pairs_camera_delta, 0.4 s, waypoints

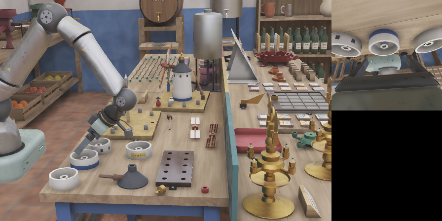R -279 115 1521, -65 68 35, -19 30 -94, 109. Base. Camera 647, -3 -95 -31

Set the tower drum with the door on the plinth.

position x=+3 y=+19 z=+6 rotation rx=+1.0 ry=+22.0 rz=+6.8 | base forward=+0 left=+0 turn_left=+0.0
